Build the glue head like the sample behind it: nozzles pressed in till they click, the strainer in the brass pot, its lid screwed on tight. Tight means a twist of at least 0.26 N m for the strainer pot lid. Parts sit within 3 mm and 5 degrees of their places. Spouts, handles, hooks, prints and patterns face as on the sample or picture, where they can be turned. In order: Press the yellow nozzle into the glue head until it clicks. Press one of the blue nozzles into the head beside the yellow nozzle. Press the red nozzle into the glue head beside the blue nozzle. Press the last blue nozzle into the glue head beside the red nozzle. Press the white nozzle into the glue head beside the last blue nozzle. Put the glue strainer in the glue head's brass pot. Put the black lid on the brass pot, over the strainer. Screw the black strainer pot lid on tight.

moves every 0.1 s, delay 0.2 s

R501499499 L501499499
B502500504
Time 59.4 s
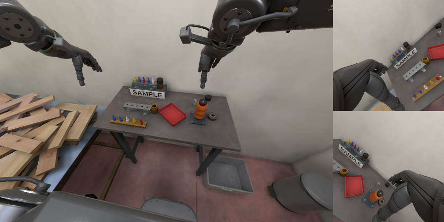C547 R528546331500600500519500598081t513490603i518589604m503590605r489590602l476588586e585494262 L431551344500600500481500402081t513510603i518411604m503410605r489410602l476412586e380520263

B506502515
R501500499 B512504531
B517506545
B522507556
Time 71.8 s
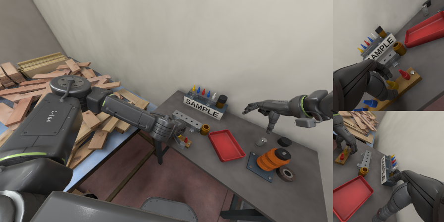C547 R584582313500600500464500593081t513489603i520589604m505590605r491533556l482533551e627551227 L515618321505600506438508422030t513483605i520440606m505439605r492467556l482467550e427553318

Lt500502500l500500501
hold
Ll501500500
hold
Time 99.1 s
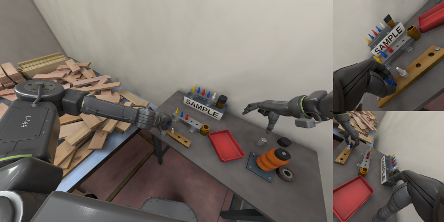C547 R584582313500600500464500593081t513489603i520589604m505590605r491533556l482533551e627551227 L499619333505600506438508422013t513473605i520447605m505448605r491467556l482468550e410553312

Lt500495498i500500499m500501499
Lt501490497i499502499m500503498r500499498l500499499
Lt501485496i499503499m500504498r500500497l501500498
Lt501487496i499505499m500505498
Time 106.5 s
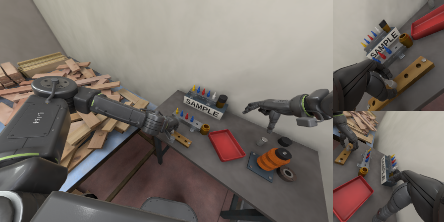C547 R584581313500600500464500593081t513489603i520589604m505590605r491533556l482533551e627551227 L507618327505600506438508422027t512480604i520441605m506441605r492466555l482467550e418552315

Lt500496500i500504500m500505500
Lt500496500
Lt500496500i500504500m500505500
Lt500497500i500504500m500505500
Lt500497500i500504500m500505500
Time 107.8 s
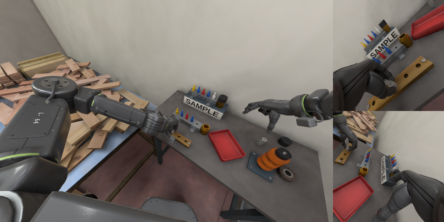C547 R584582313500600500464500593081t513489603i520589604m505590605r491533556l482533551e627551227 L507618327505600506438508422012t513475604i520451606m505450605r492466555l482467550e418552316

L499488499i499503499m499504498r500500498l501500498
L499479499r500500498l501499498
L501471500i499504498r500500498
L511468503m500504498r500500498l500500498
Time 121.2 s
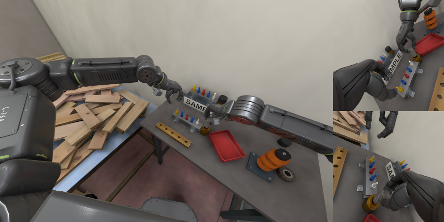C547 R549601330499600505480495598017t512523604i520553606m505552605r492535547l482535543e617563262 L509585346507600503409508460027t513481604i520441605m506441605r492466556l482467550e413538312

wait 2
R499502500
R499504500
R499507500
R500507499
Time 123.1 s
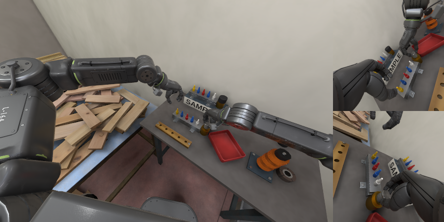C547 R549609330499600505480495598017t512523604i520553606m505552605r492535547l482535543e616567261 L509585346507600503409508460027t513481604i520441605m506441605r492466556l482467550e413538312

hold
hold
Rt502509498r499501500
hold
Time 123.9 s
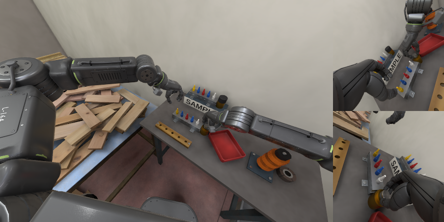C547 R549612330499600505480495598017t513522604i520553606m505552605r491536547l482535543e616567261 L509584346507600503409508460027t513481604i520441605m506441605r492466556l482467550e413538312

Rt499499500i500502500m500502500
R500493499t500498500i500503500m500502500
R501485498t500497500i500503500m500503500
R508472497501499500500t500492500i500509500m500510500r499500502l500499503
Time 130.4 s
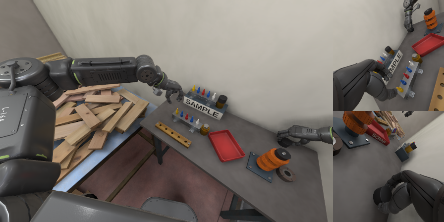C547 R643621313511598514422500562037t513513604i520562606m505562605r492534554l482533549e626559230 L509585346507600503409508460027t513481604i520441605m506441605r492466556l482467550e413538312

R498477499r500500498
R496464499500499500500i499490498r500500498l500500498
R488457501500495500500
R474458503500490500500t501517497m500493498r500500498l500500498
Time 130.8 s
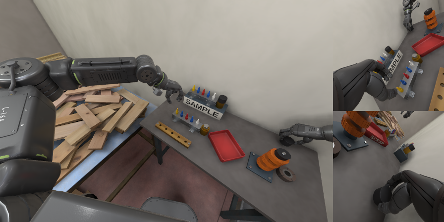C547 R643617313511598514422500562036t512512605i520561605m505560605r492533552l483533547e627559229 L509585346507600503409508460027t513481604i520441605m506441605r492466556l482467550e413538312

R460467506500484500500
R450479508500480500500
R445489508499477500500i499492498r500501498l500501498
R443494508500476500500
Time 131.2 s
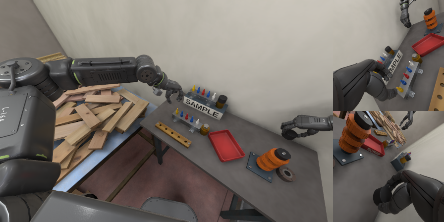C547 R634604314509598515415500552036t512512605i520561605m505560605r492533550l482533545e627556228 L509585347507600503409508460027t513481604i520441605m506441605r492466556l482467550e413538312

R443496508500476500500e498500521
R443497509500476501500e496503524
R443496509500476501500r499501499l500501499e495504527
R443497508500476501500e494504529
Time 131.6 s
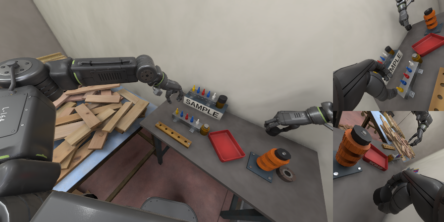C547 R615602318505598517404501527036t512512605i520561605m505560605r492534548l482534543e626557233 L509585346507600503409508460027t513481604i520441605m506441605r492466556l482467550e413538312

R443497508500477500500
R442496509500477500500e491499533
R442496509500476500500e489494536
R442496509500476500500e487485539
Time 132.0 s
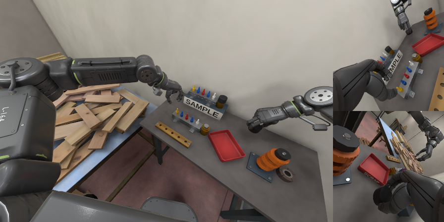C547 R597602321500598517400500500036t512512605i520561605m505560605r491535547l482535543e625557241 L509585346507600503409508460027t513481604i520441605m506441605r492466556l482467550e413538312

R443497509500476500500e484481542
R443496509500477500500e480479543 Le502501501
R444496508500477500500e476479544
R444496508500477500500e473480543
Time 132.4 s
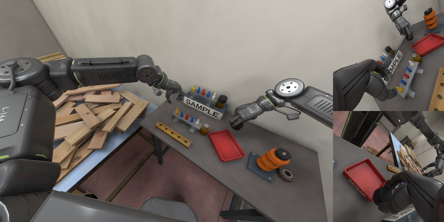C547 R577601325496598517404500473036t512512605i520561605m505560605r491535547l482535543e621554254 L509585346507600503409508460027t513481604i520441605m506441605r492466556l482467550e413538312

R445498508500477500500e469484544
R446501508500478501500e466488543
R455506506500482501500
R471512504500488500500
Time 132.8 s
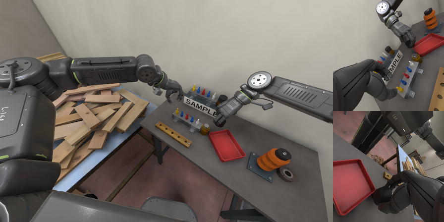C548 R559600328491599515415500448036t512512605i520561605m505560605r491535547l482535543e613547268 L509584346507600503409508460027t513481604i520441605m506441605r492466556l482467550e413538312

R485513501
hold
hold
hold
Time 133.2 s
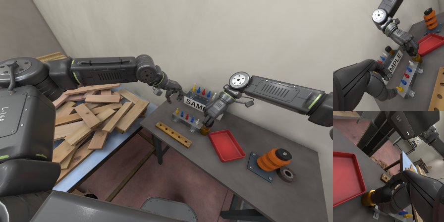C548 R549603330490599513422500437036t512512605i520561605m505560605r491535547l482535543e606546277 L509584346507600503409508460027t513481604i520441605m506441605r492466556l482467550e414538311

R500500499
hold
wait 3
R501499499
hold
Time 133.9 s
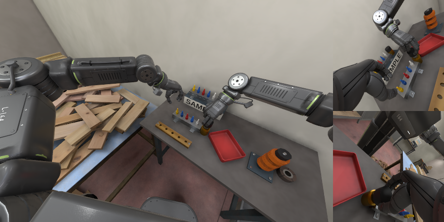C548 R549604330489599513422500437036t512512605i520561605m505560605r491535547l482535543e605547278 L509584346507600503409508460027t513481604i520441605m506441605r492466556l482467550e413538312

hold
R500500498
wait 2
R499503498
R497507498
R497511498
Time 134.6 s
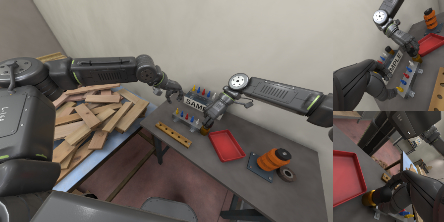C548 R549604330489599513422500437036t512512605i520561605m505560605r491535547l482535543e605547278 L509584346507600503409508460027t513481604i520441605m506441605r492466556l482467550e413538312

R498512498
R499510499
R500508499
R500505499
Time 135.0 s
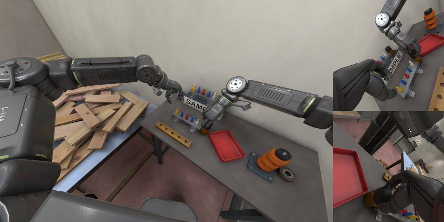C548 R549608329489599513422500437036t512512605i520561605m505560605r491535547l482535543e605549278 L509584346507600503409508460027t513481604i520441605m506441605r492466556l482467550e413538311

hold
hold
hold
R500499499500507500500t500519497i499490498m500491497r500501500
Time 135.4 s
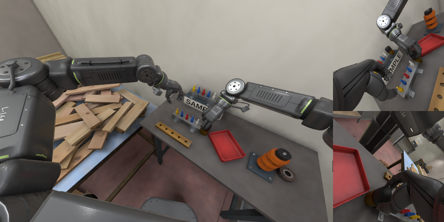C548 R549610329489599513422500437036t512512605i520561605m505560605r491535547l482535543e605550278 L509584346507600503409508460027t513481604i520441605m506441605r492466556l482467550e413538312

R499499499500514500500e506497494
R499499499501520500500
R499499499501523500500t502520496
R499499499501524501500
R499499499500523501500
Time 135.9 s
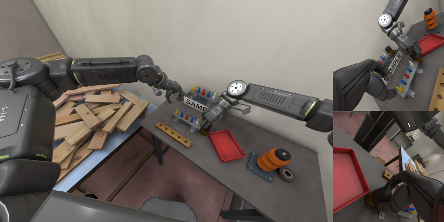C548 R549610329491599514415500447036t511512605i520561605m506560605r491536547l482535543e607550276 L509585346507600503409508460027t513481604i520441605m506441605r492466556l482467550e413538312

R499499499500523500500e508494490
R499499500500523500500
R499499500500523500500
R499499499500523500500t504520497
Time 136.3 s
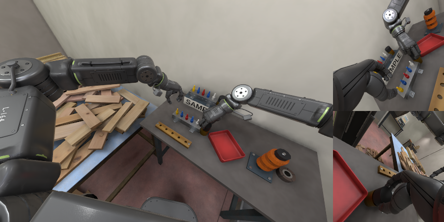C548 R549610330495599516404500472035t511512604i520561605m506560605r491536547l482535543e611549271 L509585346507600503409508460027t513481604i520441605m506441605r492466556l482467550e413538312

R499499499501523500500
R499499499501523500500e505488491
R499500499501523500500
R499499499500522500500
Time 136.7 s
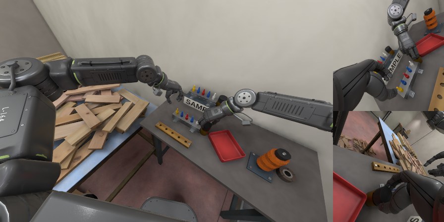C547 R549610330500599517400500498036t511512605i520561605m506560605r491536547l482535543e613546268 L509585346507600503409508460027t513481604i520441605m506441605r492466556l482467550e413538312

R499499499500516500500
hold
hold
hold
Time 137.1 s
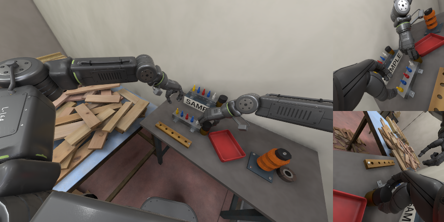C547 R549610330504598517403500523036t512512605i520561605m506560605r491536547l482535543e614541266 L509584346507600503409508460027t513481604i520441605m506441605r492466556l482467550e413538312

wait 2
R500499499500499500500t502510498i499495499m500495498
R500499499499497500500t499500500i500499500m500499500
R500499499498492500500t500499500i500501500m500501500
R501499499497487500500t500499500i500502500m500502500
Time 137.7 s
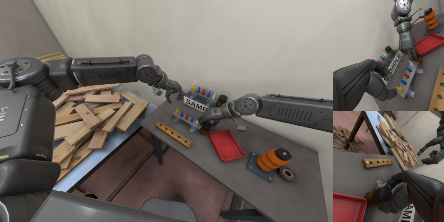C548 R549610330504598517403500525036t512512605i520561605m506560605r491536547l482535543e614541265 L509584346507600503409508460027t513481604i520441605m506441605r492466556l482467550e413538312

R501499499496483501500t500499500i500502500m500502500
R501499499495481501500t500498500i500502500m500503500e492509513
R500499499495480501500t500496500i500507500m500508500r500500501l500499501
R500498499495480500500t501498500m500508500r500498505l500499504
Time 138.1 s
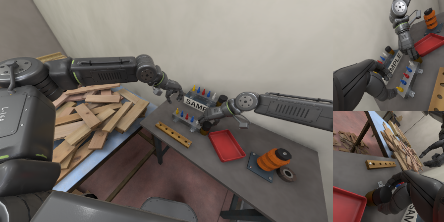C548 R549610330502599514401501513041t512510605i520564605m505563605r491536547l482535543e614544267 L509584346507600503409508460027t513481604i520441605m506441605r492466556l482467550e413538312

R500498500496480500500t501500500i500504500m500505500r500499504
R500499500495480499500m500501500l501499505
R500499500495480499500r500500502
R500499499495480499500l501499503
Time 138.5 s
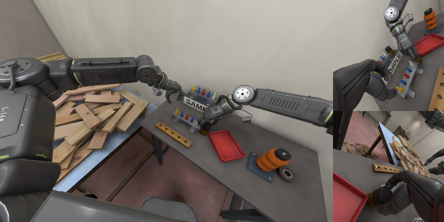C547 R549610330499600509401500490050t512508605i520570605m506571605r492534551l482534546e611546271 L509585346507600503409508460027t513481604i520441605m506441605r492466556l482467550e413538312

R500498499495480498500r500500502
R500498499496481498500r500500502l500500501e482500518
R500498499497486498500
hold
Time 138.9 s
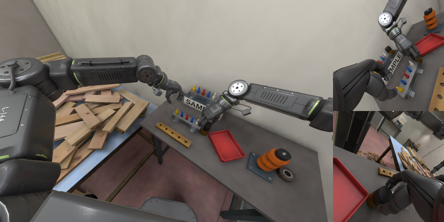C548 R549610330499600503406500467049t513509605i520570605m506570605r492534553l482532549e606548277 L509585346507600503409508460027t513481604i520441605m506441605r492466556l482467550e413538312

Rr500500501
hold
R500500499
hold
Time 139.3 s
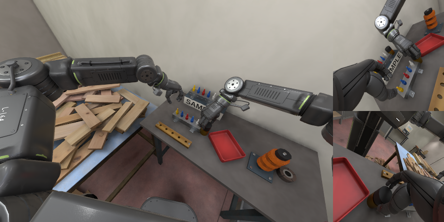C548 R549609330500600500410500456049t513509605i520570605m506570605r492534554l482533550e603548280 L509585346507600503409508460027t513481604i520441605m506441605r492466556l482467550e413538311

hold
Rt500502500i500497500m500497500
Rt500504500i500495500m500495500
Rt500504500i500495500m500495500
Rt500504500i500495500m500495500
Rt500504500i500495500m500495500
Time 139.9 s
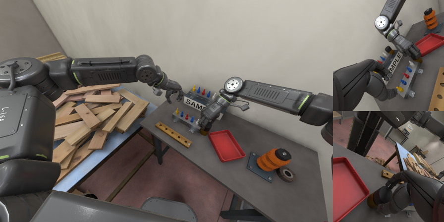C548 R549609330500600500410500456045t513510605i520567605m505568605r492534555l482533550e603548280 L509585346507600503409508460027t513481604i520441605m506441605r492466556l482467550e413538312

Rt500504500i500499500m500499500
Rt500504499i500498499m500498499
Rt501511498i499495499m500495498r500500498l500501499
Rt501517496i499491498m499491497l501500498
Rt501517497i499490499r500500498
R500499499500501500500t501518497i499489499m500490498r500500498l501500498
R500499499500508500500r500500498l500500498
R500499499500518500500i499490498r500500498
